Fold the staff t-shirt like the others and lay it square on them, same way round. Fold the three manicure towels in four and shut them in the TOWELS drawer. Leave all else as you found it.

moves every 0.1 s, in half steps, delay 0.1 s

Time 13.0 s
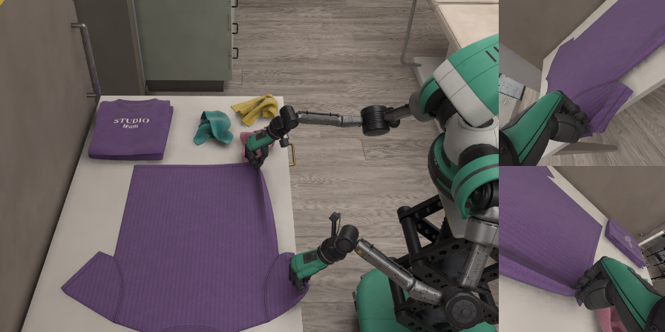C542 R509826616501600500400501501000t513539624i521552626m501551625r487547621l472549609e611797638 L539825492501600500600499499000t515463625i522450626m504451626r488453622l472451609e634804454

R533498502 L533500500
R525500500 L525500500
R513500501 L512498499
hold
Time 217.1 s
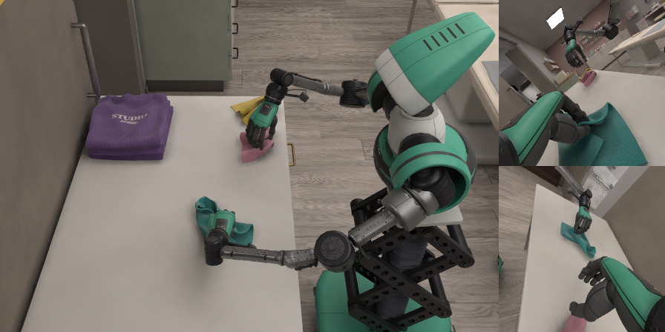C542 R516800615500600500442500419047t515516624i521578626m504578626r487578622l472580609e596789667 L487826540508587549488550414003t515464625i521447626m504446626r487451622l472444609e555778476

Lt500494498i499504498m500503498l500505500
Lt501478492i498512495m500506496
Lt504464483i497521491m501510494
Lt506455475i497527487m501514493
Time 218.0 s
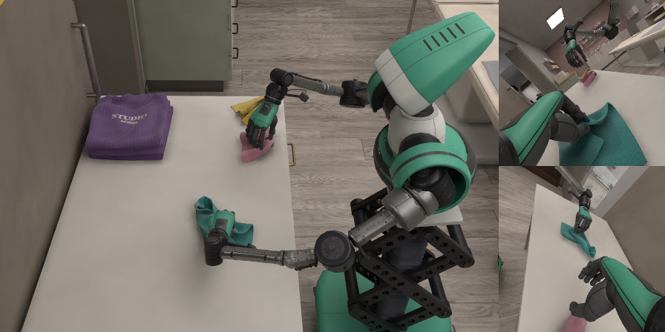C542 R516800615500600500442500419047t515516624i521578626m504578626r487578622l472580609e596789667 L487825540508587549488550414000t515463625i521449626m505448626r487453622l472451609e555778476

L504478509494500501500
L505470511492500502500
L507468511492500502500
L507468513492500502500
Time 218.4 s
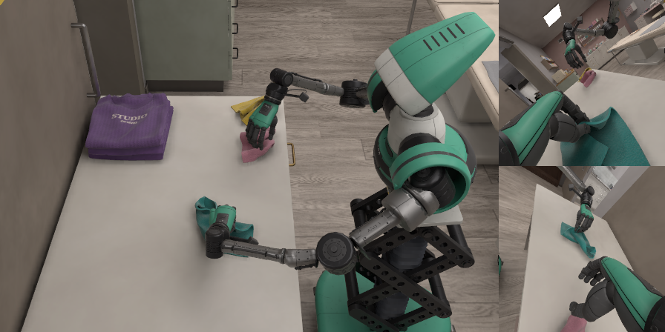C542 R516800615500600500442500419047t515516624i521578626m504578626r487578622l472580609e596789667 L488821541507589546487546412000t515463625i521449626m505448626r487453622l472451609e556776473

L507474511492500502500
L504480509494500501500
L503488505
L500494500
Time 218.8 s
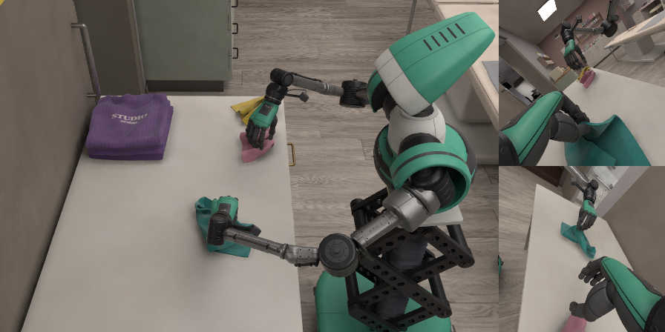C542 R516800615500600500442500419047t515516624i521578626m504578626r487578622l472580609e596789667 L489816543505591541486541410000t515463625i521449626m505448626r487453622l472451609e556774471

hold
hold
hold
L506492509494500500500
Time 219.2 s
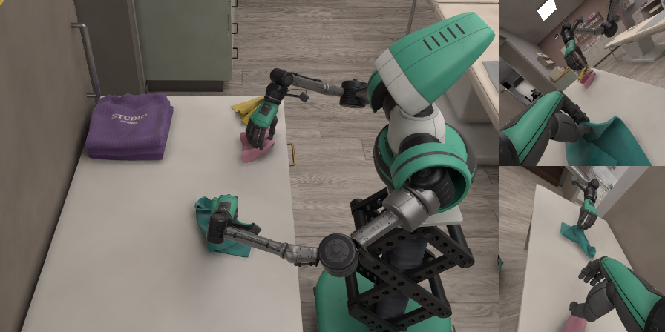C542 R516800615500600500442500419047t515516624i521578626m504578626r487578622l472580609e596789667 L489815543505591541486541410000t515463625i521449626m505448626r487453622l472451609e556774471

L512482515488500501500e498482486
L519474524484500502500e498474484
L525472533480500503500
L526476537476500504500
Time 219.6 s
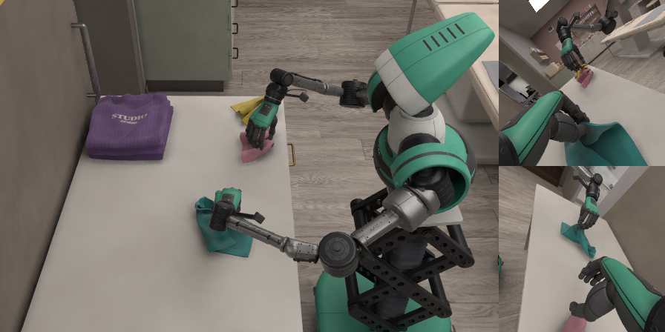C542 R516800615500600500442500419047t515516624i521578626m504578626r487578622l472580609e596789667 L492812547504595532486532406000t515463625i521449626m505448626r487453622l472451609e555771469

L526484539476500502500
L525490541476500502500
L523498542474500503500
L524504544474500505500
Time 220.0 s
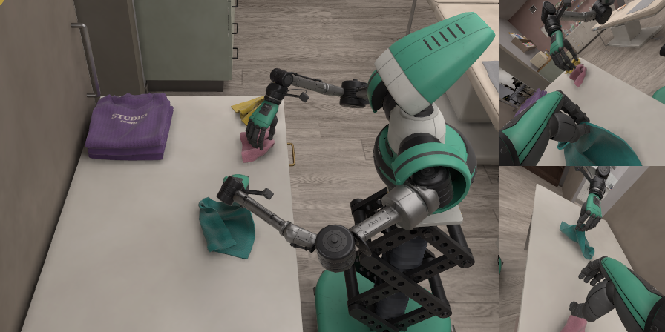C542 R516800615500600500442500419047t515516624i521578626m504578626r487578622l472580609e596789667 L497809554502599514486514402000t515463626i521449626m505448626r487453622l472451609e553766469

L524510545476500504500
L522514546476500504500
L522518544474500503500e477478541
L521518540474500503500
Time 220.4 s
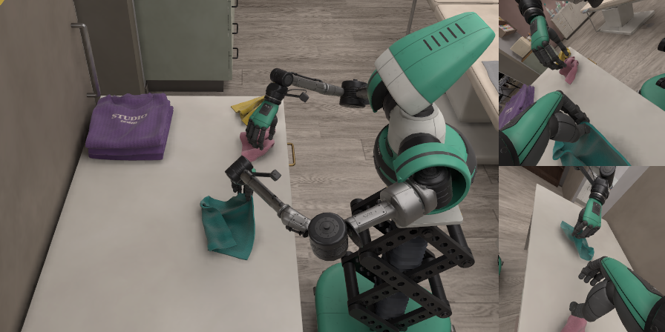C542 R516800615500600500442500419047t515516624i521578626m504578626r487578622l472580609e596789667 L502812563499600495485495401000t515463626i521449626m505448626r487453622l472451609e549762476

L518520537476500504500
L517526535478500504500
L517532533478500504500t506454474
L516536529478500504500
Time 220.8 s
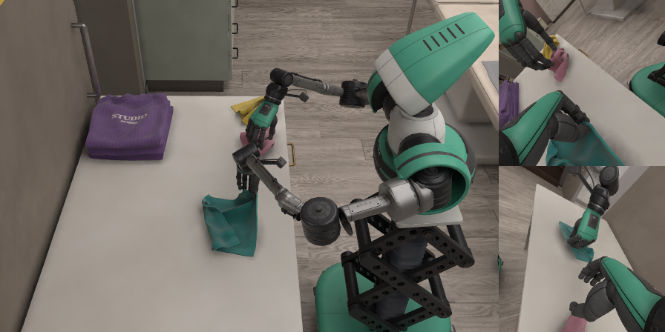C542 R516800615500600500442500419047t515516624i521578626m504578626r487578622l472580609e596789667 L506817570497597478486477404000t515463626i521449626m505448626r487453622l472451609e545759485

L513538528480500503500
L510534522484500502500
L508524515488500503500
L504512507492500502500
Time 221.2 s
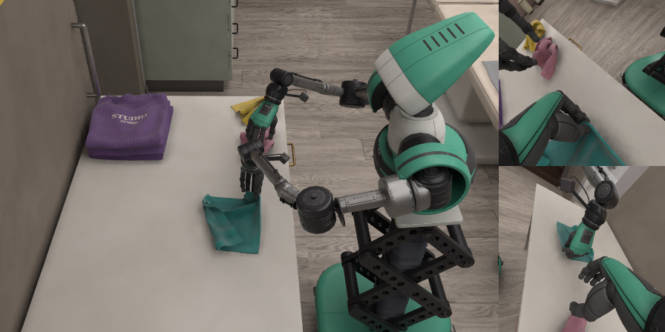C542 R516800615500600500442500419047t515516624i521578626m504578626r487578622l472580609e596789667 L508825575495593465486464408000t515463626i521450626m505448626r487453622l472451609e543760496

L502504501
hold
hold
hold
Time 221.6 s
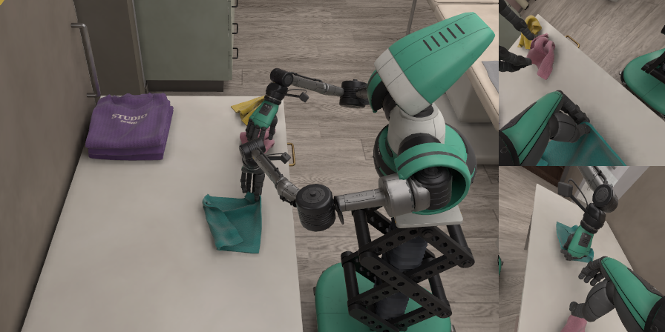C542 R516800615500600500442500419047t515516624i521578626m504578626r487578622l472580609e596789667 L508826575494593462487462408000t515463626i521450626m505448626r487453622l472451609e543760498

Lt504464482i498517492m500507495r500495501l499495501
Lt501491495i500496499m499490499r499482502l498483502
Lt500516499i500478500m500477500r499474501l499476501
Lt500524500i500474499m500480500r500475500l501477499
Lt500525500i500476499m500483500r501487498
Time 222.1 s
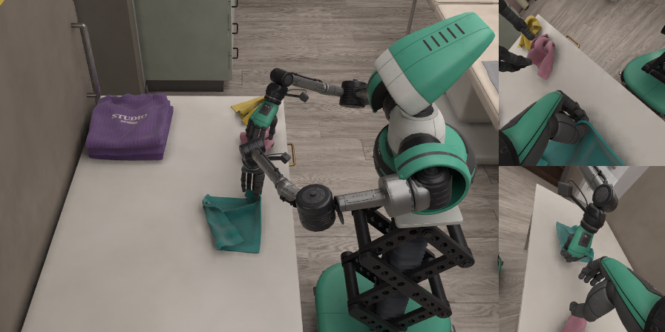C542 R516800615500600500442500419047t515516624i521578626m504578626r487578622l472580609e596789667 L508826575494593463487462408007t515462624i521443626m504438625r486436623l470435611e543760498

Lt500512500i500490500m500492500r501494498l502492499
Lt500502500i500498500m500496500r501498499
Lt500499500
Li500501500
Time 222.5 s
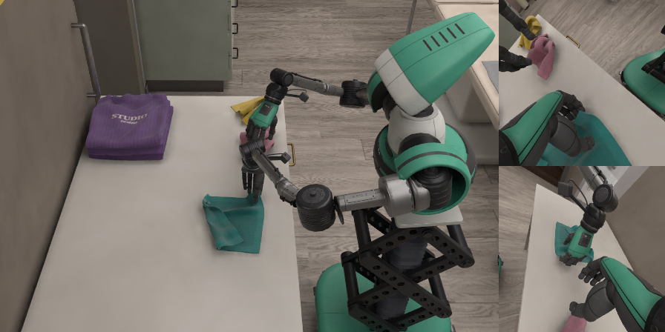C542 R516800615500600500442500419047t515516624i521578626m504578626r487578622l472580609e596789667 L508826575494593463487462408049t515485625i521421625m504422625r487422621l473420609e543760498

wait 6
L502492514504500499500
L503484526508500498500
L502466522512498499500
L501450510518492499500e499484471
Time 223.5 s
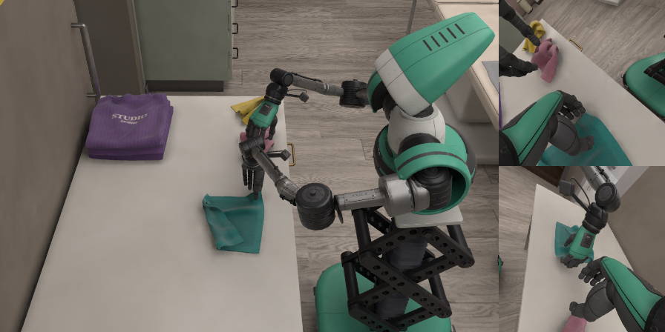C542 R516800615500600500442500419047t515516624i521578626m504578626r487578622l472580609e596789667 L509824579495594466486466407047t515484624i521422625m504422625r488422622l473420609e543760499

L499436494524488498500
L496436483524484498500
L494450477518480499500
L494470475512476499500
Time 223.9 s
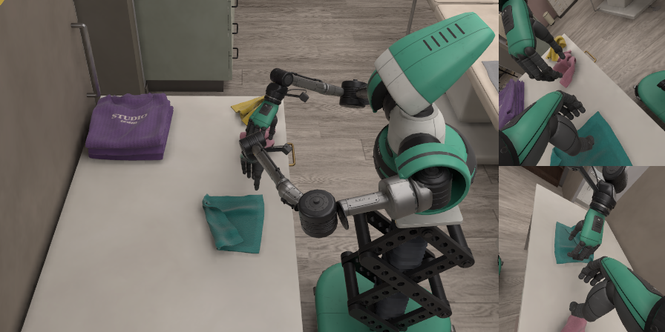C542 R516800615500600500442500419047t515516624i521578626m504578626r487578622l472580609e596789667 L508811578499598481496481402047t515484624i521422625m504422625r488422622l473420609e543757490

L495482464508472500500
L496484453506470500500
L497486441506472500500
L497488431506472500500e529490429
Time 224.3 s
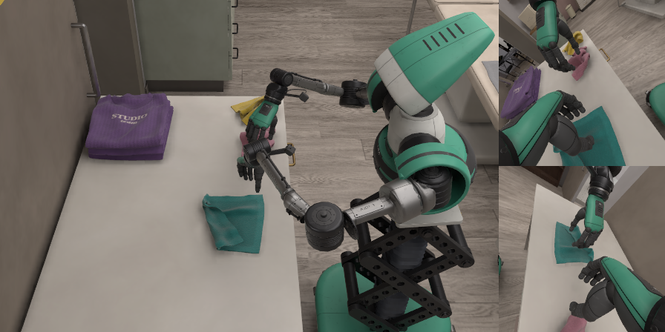C542 R516800615500600500442500419047t515516624i521578626m504578626r487578622l472580609e596789667 L507807570501599488516488402047t515484624i521422625m504422625r488422622l473420609e546757479

L496492420506472500500
L495494417506472500500
L496498427504476501500
L498498445502484501500
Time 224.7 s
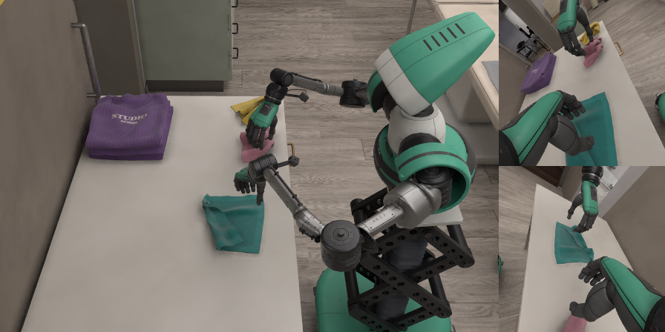C542 R516800615500600500442500419047t515516624i521578626m504578626r487578622l472580609e596789667 L506805553502600493536493407047t515484624i521422625m504422625r488422622l473420609e554755463

L501498471500492500500
hold
hold
hold
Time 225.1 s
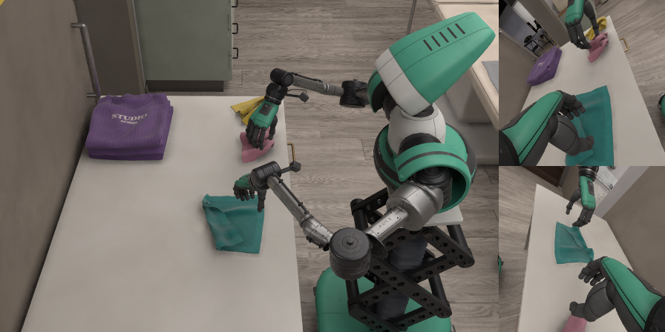C542 R516800615500600500442500419047t515516624i521578626m504578626r487578622l472580609e596789667 L506805548503600494541493409047t515484624i521422625m504422625r488422622l473420609e558755457

R497504488500504500500 L499502490502494501500
R493510473500510500500 L498506478502484501500
R489516455500518500500 L499510465502476501500
R486518444498522500500 L499514457503470503500
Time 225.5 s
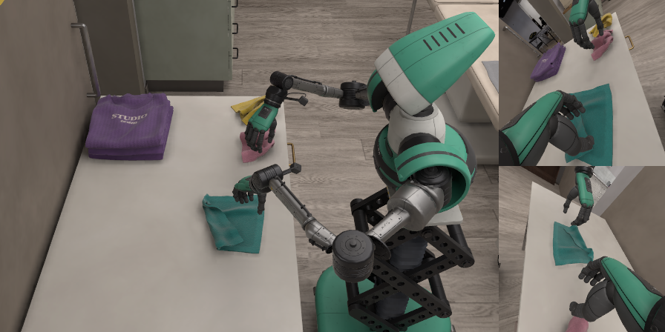C542 R515802612500600500438500422047t515516624i521578626m504578626r487578622l472580609e595790666 L506806545502600495548495413047t515484624i521422625m504422625r488422622l473420609e560755455

R484520438499524502500 L498514451503466503500
R484522438499526502500 L498514451505464503500e535494466
R484522438499526502500 L498514453505464505500
R484522438499524502500 L498514453503466503500
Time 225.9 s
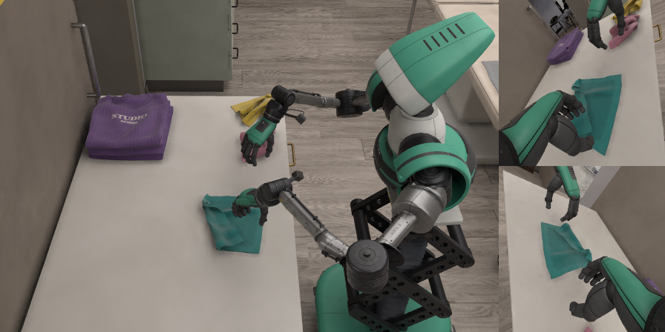C542 R511807599499600499424499435047t515516624i521578626m504578626r487578622l472580609e591794660 L505809535500600499569499427047t515484624i521422625m504422625r488422622l473420609e567755448

R485520440499524502500 L500514452503466503500
R485520442499524502500 L498514453503466503500
R490516451499520502500 L498510461503474503500
R493512465500514502500 L499508473502482501500
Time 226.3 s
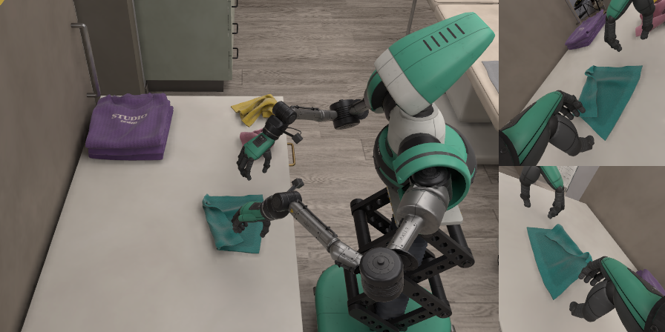C542 R508811586498600498414497449047t515516624i521578626m504578626r487578622l472580609e587799651 L505812525498600501585503447047t515484624i521422625m504422625r488422622l473420609e574756442

R496506483 L501504487500490502500
R499502494500502500500
hold
hold
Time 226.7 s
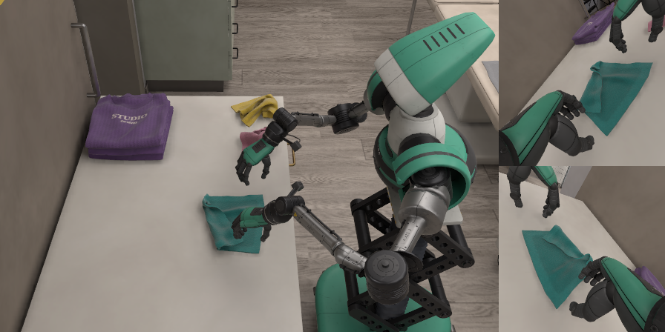C542 R507813583497600499411497454047t515516624i521578626m504578626r487578622l472580609e585801647 L505813523496600502588504452047t515484624i521422625m504422625r488422622l473420609e577756440

R497502497500504500500 L497500503500494500500
R494504491500508500500 L491502506500486500500
R493510487500510500500 L488510509500480498500
R490516484500514500500 L486516512500474498500
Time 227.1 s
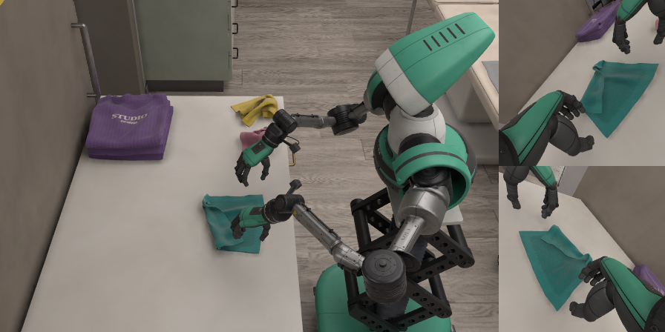C542 R506813582497600499410497457047t515516624i521578626m504578626r487578622l472580609e585801646 L504813524496600502591504458047t515484624i521422625m504422625r488422622l473420609e576756441

R490522484500516500500 L486520512500472500500
R493524487500516500500 L488524511500472500500
R495528489498516500500 L492530508500472500500
R496532493498516500500 L495532505500472500500
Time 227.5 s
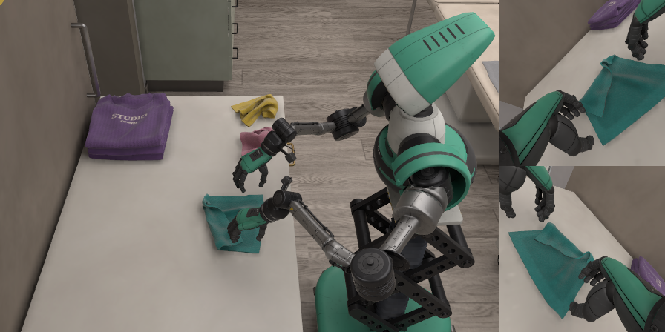C542 R504818579497600499405497468047t515516624i521578626m504578626r487578622l472580609e584803641 L501818526497600501597503478047t515484624i521422625m504422625r488422622l473420609e571760446

R499538496500512502500 L499538504500480500500e486514518
R501540498 L500540502498488500500
R500536500500502500500 L500536500
R500528502 L502528500
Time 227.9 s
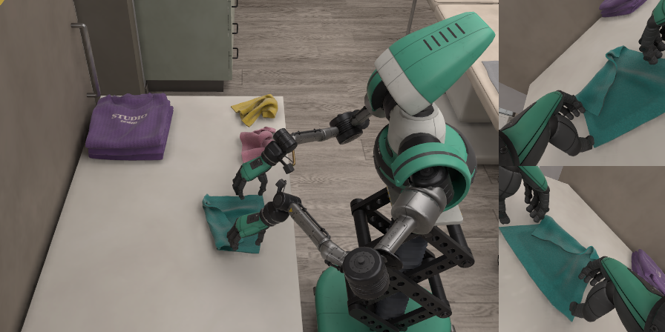C542 R503826578496600499403496474047t515516624i521578626m504578626r487578622l472580609e587806639 L501826527497600500600503491047t515484624i521422625m504422625r488422622l473420609e568764449

R500516500 L500516500
L500506500500500500500
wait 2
R502500500
R500504500 L500502500
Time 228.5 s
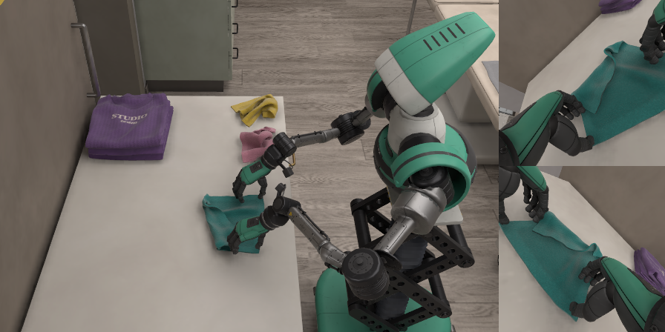C542 R503829578497600498403496475047t515516624i521578626m504578626r487578622l472580609e589806639 L500829527497600500600503491047t515484624i521422625m504422625r488422622l473420609e568766450

R500506500 L500506500
R500506500 L500508500
R500504500 L500506500
R500506500 L500506500
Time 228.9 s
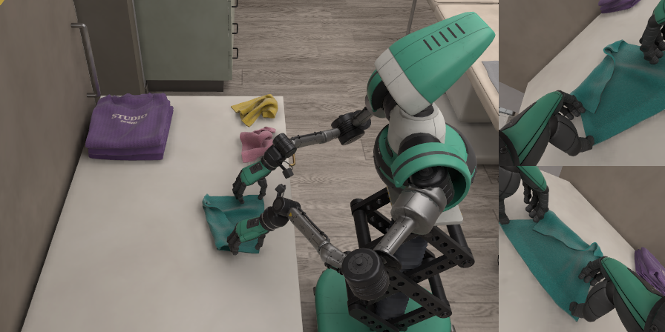C542 R503831578497600499403496475047t515516624i521578626m504578626r487578622l472580609e589806639 L500830527497600500600503491047t515484624i521422625m504422625r488422622l473420609e568766450

R502506500 L500506500
R502506500 L500506500
R500506500 L500506500
R500506500 L500508500
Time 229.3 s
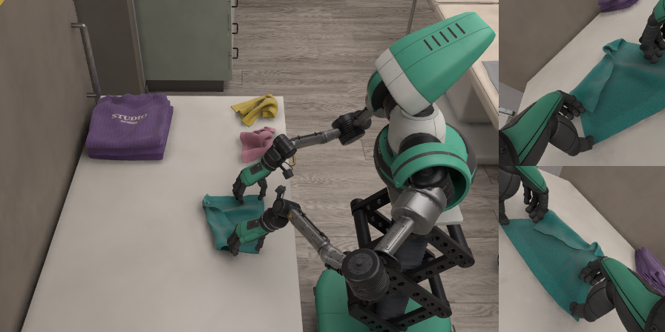C542 R503831578497600498403496475047t515516624i521578626m504578626r487578622l472580609e589807639 L500832527497600500600503491047t515484624i521422625m504422625r488422622l473420609e568767450

hold
Lm500501500
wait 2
Rt500505500i500495500m500494500r500495500l500495500 Lt500496500i500505500m500505500r500505500l500504500
R498506500 L498506499
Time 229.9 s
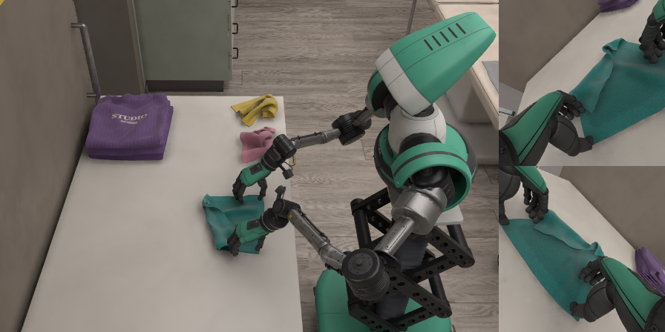C542 R503831578497600498403496475047t515516624i521578626m504578626r487578622l472580609e589807639 L500832527497600500600503491047t515484624i521422625m504422625r488422622l473420609e568767451

R496506499i500495500m500494500r500495500l500495500 L496506499i500505500m500505500r500505500l500504500
R494506500t500505500i500494500m500494500r500495500l501495500 L494506500t501496500i500505500m500505500r500505500l500504500
R493506498m500494500r500495500l501495500 L492506500t501496500i500505500m500505500r500505500l500504500
R493506498t501505500i500494500m500494500r500495500l500495500 L494506500t501495500i500505500m500505500r500505500l500504500
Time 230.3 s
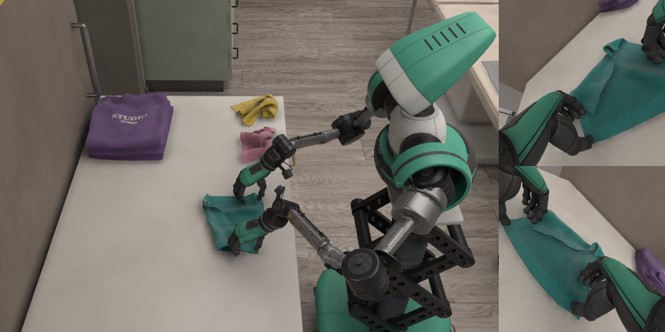C542 R503831578497600498403497475037t514518624i521570626m504570626r487571622l472573609e589806639 L500832527497600500600503491039t514482624i521428625m504429625r488429622l473425609e568767451

R494506500t501505500i500494500m500494500r500495500l500495500 L494506500i500505500m500505500r500505500l500505500
R494506500t501506500i500494500m500494500r500495500l500495500 L494506500t500495500i500506500m500505500r500505500l500505500
R494506500t501506500i500494500m500494500r500495500l500495500 L494506500t500495500i500506500m500505500r500505500l500505500
R493506498t500506500i500494500m500494500r500495500l500495500 L494508500t500495500i500506500m500505500r500505500l500505500
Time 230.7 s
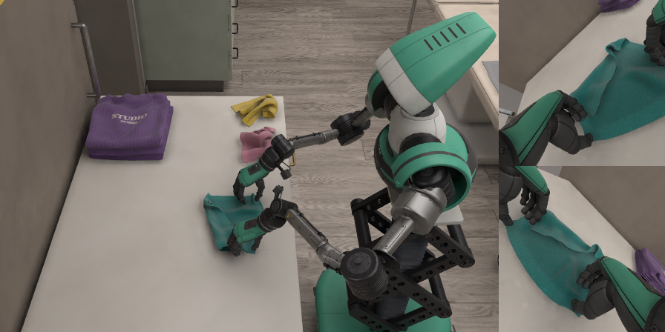C542 R501831577497600498403497475026t515522625i521563626m504563626r487565622l473566609e588806638 L499832527497600500600503491030t515479624i521434626m504435625r488435622l472431609e567767451

R493506498t500506500i500494500m500494500r500495500l500495500 L496508499t500495500i500506500m500505500r500505500l500505500
R494508500t500507500i500493500m500494500r500495500l500495500 L496506499t500494500i500506500m500505500r500505500l500505500
R494508500t500507499i500493499m500493499r500495500l500495500 L495506497t501494500i500507500m500505500r500505500l500506500
R494506500t500505499i500493499m500493499r500495500l500494500 L494508500t501493500i500507499m500505500r500505500l500506500
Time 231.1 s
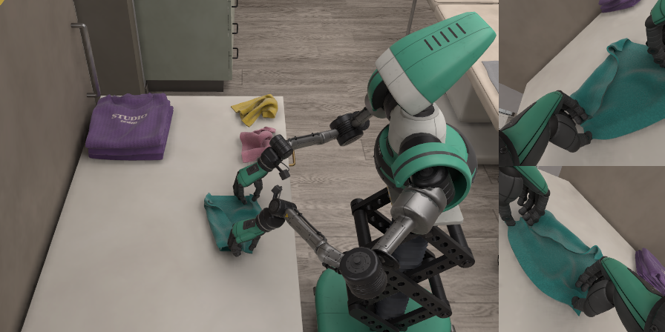C542 R500831577497600498403496475015t515526625i521556626m504556626r487559622l472560609e587806638 L498832527497600500600503491019t514475625i521441626m504441625r488442622l472438609e567767452

R494508500t500502499i500493499m500493499r500495500l500494500 L494508500t500493500i500507499m500505500r500505500l500506500
R494506500m500494500r500495500l500494500 L494506500t500493500i500507499m500505500r500505500l500506500
R496506499t500502500m501497499r500494500l500494500 Lt501497500m500505500r500505500l500506500
R494506500t501519495i499493497m501495497r500494500 L493508498t501498499i500506499m500506500r500505500l500506500
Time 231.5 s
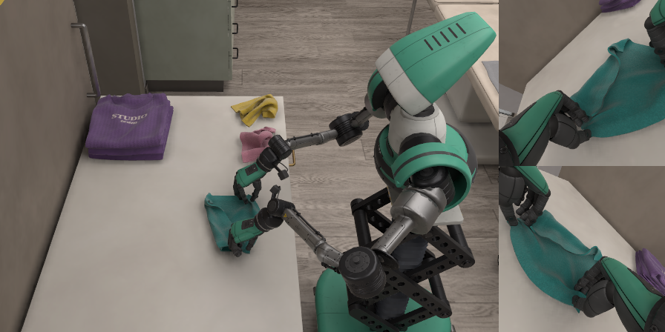C542 R499831577497600498403496475007t515527624i521549625m503549626r487552622l472553610e586806637 L496832527497600500600503491009t514471625i521447626m504447626r488448622l472445610e566767452

R496506499t503534488i499485493m501492495 Li500505499m500506500r500505500l501505500
Rt505542479i498480489m501489494 L498506499t502485497m500502499
R498506499 Lt504469490i498511495m501505496
Rt505540479i499478488m501488494 Lt506457481i497519490m501508494
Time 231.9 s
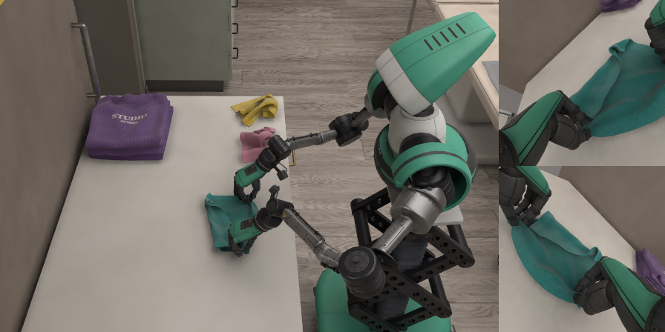C542 R499831577497600498403496475000t515533624i520548625m504548625r487547622l472550609e586806637 L496832527497600500600503491003t514469625i522451625m504451626r488453622l473451610e566767452

R498506500t505540479i498477488 L500506498t507457477i497522488m501511493
Rt505541479
Rm500487493 Lt507459478m501513493
Ri497477487
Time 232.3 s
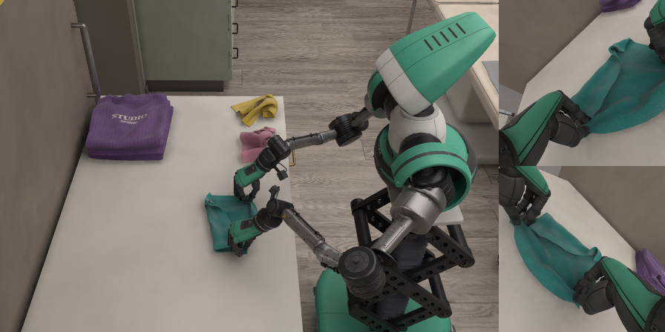C542 R499831577496600498403496475000t516533624i521548625m506548625r487547622l472549609e586806637 L496832527497600500599503491000t514465624i522451625m504449626r488454622l473451610e566767452

Lt507459478i497523488m501514493
Rt505542478
R500498500 L498496499
R500486500 L500486498
R498470500 L500470498t507458478i497524488
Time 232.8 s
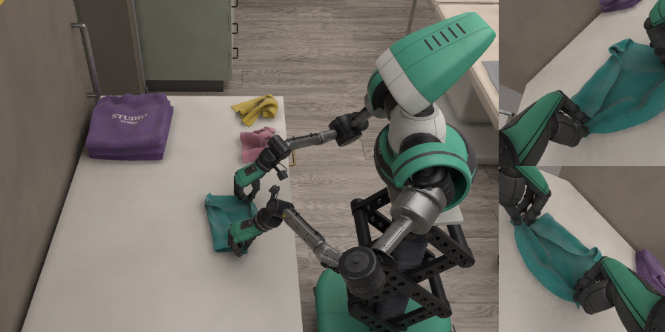C542 R499831577497600498403496475000t516533624i521549625m504548625r487547622l472549609e586806637 L496832527497600500600503491000t513465624i521450625m504449626r488454622l473451610e566767452

R498456500 L500456500
R500452500 L500450502t507458477m501515492
R500454500 L500454502t507457477i497524487
R500462500 L500462500m501516492
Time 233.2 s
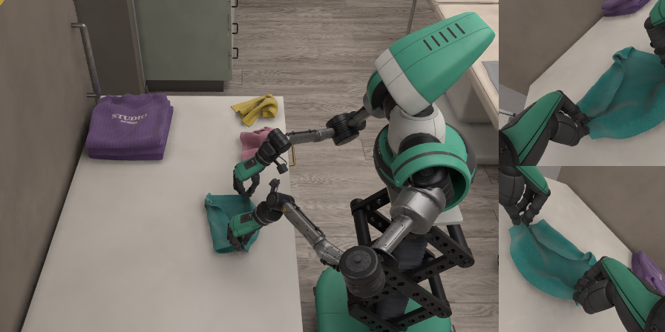C542 R498823577496600499403496475000t517534624i521549625m504548625r487547622l472549609e583805637 L496824527497600500600503491000t514465624i521451625m504448626r488454622l473451610e566764451

R500472500 L500474500
L500486500
R502496500
hold
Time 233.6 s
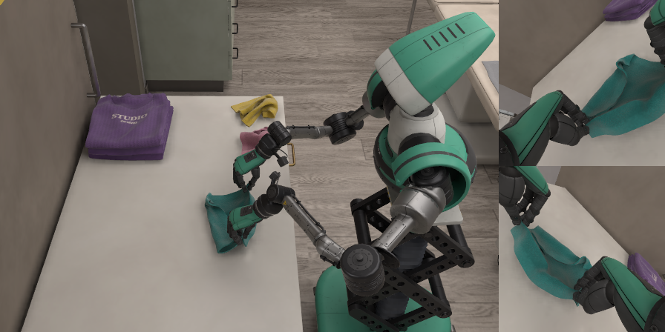C542 R498817577497600499403496475000t517534624i521549625m504548625r487547622l472549609e581804636 L496818527497600500600503491000t513464625i521450625m504448627r488454622l473451610e566763451

hold
R500486500 L500486498
R500470500 L500470498
R500454500 L501452498
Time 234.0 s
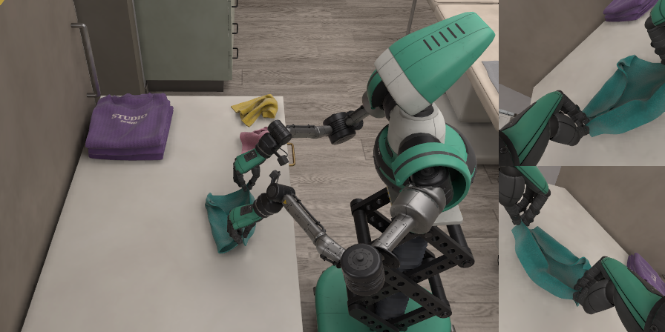C542 R499815577497600498403496475000t517534624i521549625m504548625r487547622l472549609e581803636 L496816527497600500600503491000t513464625i521450625m504448627r488454622l473451610e566762450

R500444502 L503442497e498472492
R501438504 L503436495
R501436504 L505436497
R501436504 L507436496
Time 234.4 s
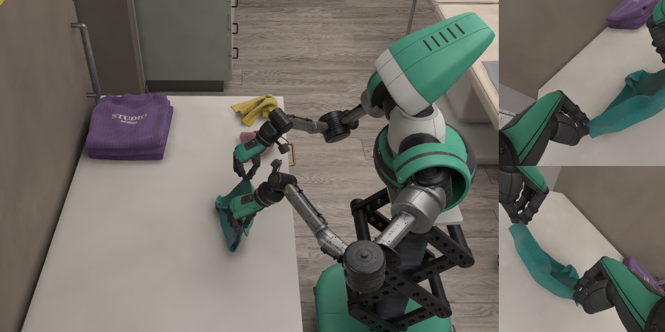C542 R499804577496600498403496475000t517534624i521549625m504548625r487547622l472549609e576801635 L496804526497600500600503491000t513464625i521450625m504448627r488454622l473451610e566757449

R503438503 L508438498
R505440503 L510438498
R507442504 L512440497
R511440503 L516440498
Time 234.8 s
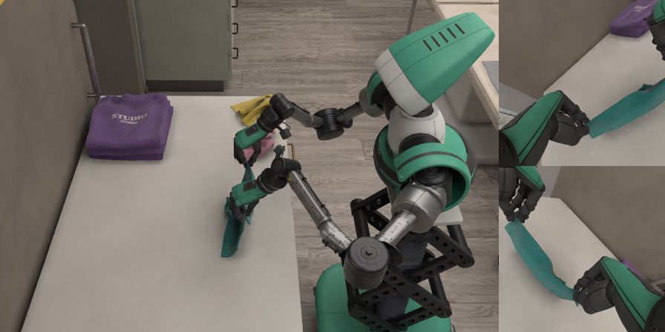C542 R499791578496600499403496475000t517534624i521549625m504548625r487547622l472549609e570797634 L498790525497600500600503491000t513464625i521450625m504448627r488454622l473451610e566753448

R517440502 L520440499e504474493
R523442500 L526442497501500498500
R527442501e476474496 L530442496
R531444500e472466511 L532444498
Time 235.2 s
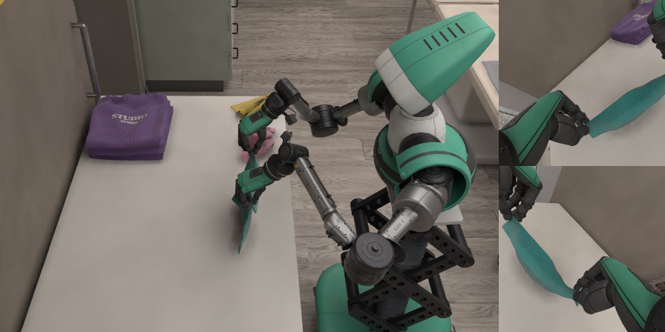C542 R503778578496600499403496475000t517534624i521549625m504548625r487547622l472549609e565792632 L503778525497600500600503491000t513464625i521450625m504448627r488454622l473451610e567748447

R531446500e472454526 L532446498500500500500
R527456499e476456529 L529458499
R520466499e483464523 L522468498
R510482499e491480513 L512484499
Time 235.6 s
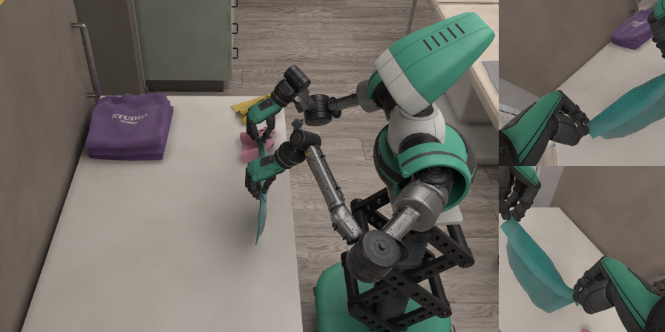C542 R510768578496600499403496475000t517534624i521549625m504548625r487547622l472549609e559784636 L509768524497600500600503491000t513464625i521450625m504448627r488454622l473451610e568744446

hold
hold
hold
hold
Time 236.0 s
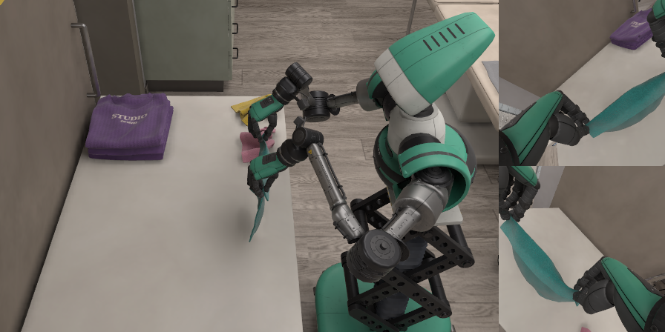C542 R510767578496600499403496475000t517534624i521549625m504548625r487547622l472549609e558781637 L510767524497600500600503491000t513464625i521450625m504448627r488454622l473451610e568744445

R502500500
hold
hold
hold
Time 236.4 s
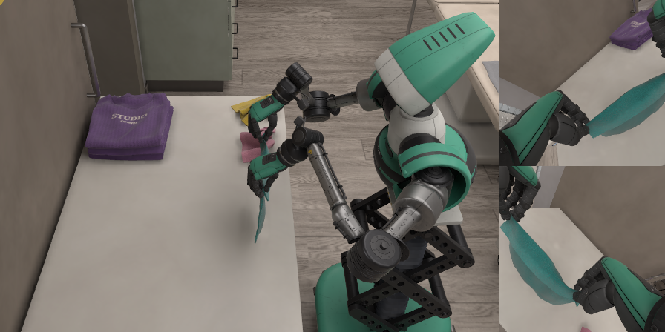C542 R510767578497600499403496475000t517534624i521549625m504548625r487547622l472549609e558781637 L510767524497600500600503491000t513464625i521450625m504448627r488454622l473451610e568744445

hold
hold
hold
hold
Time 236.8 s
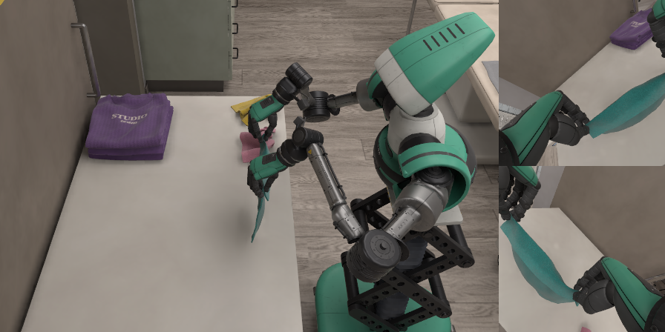C542 R510767578497600499403496475000t517534624i521549625m504548625r487547622l472549609e558781637 L510767524497600500600503491000t513464625i521450625m504448627r488454622l473451610e568744445

hold
hold
hold
hold
